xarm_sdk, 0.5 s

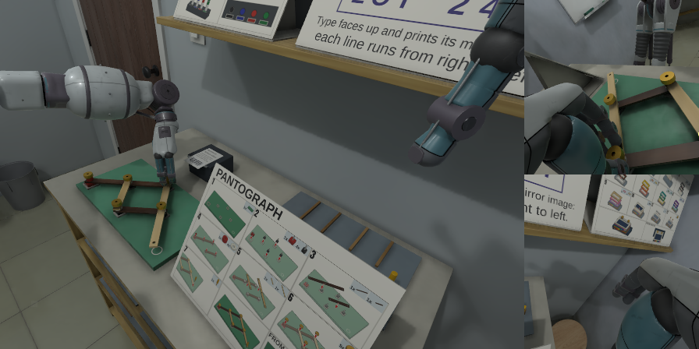R 591 -99 521, 0 -1 -100, 87 -50 0, 119, tips 21 -14 152, 30 130 154, 6 130 155. L 517 619 66, -3 -8 -100, 26 96 -9, 17, tips 27 -39 153, 33 -79 155, 7 -73 153. Base. Camera 334 -136 609, 48 66 -58, 83 -56 6
right.set_servo_cartesian([591.5, -99.2, 521.0, -180.0, 0.5, 60.0])
right.set_gripper_position(850)
right.move_thumb(21.3, -13.6, 151.9)
right.move_index(29.9, 129.6, 153.6)
right.move_middle(5.8, 130.3, 154.5)
left.set_servo_cartesian([517.2, 619.3, 66.1, -175.0, -0.3, 164.6])
left.set_gripper_position(121)
left.move_thumb(27.5, -38.7, 153.3)
left.move_index(33.0, -79.4, 154.9)
left.move_middle(7.5, -72.7, 153.5)
base.move(0.0, 0.0, 0.0)

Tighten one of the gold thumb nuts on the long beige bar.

right.set_servo_cartesian([590.3, -98.8, 521.6, -180.1, 0.5, 60.0])
right.move_thumb(21.2, -13.5, 151.9)
left.set_servo_cartesian([511.5, 619.3, 66.1, -175.1, -0.2, 217.1])
left.set_gripper_position(207)
left.move_thumb(23.9, -33.0, 153.5)
left.move_index(33.3, -84.9, 154.8)
left.move_middle(8.5, -82.4, 154.0)
base.move(0.0, -0.1, 0.0)
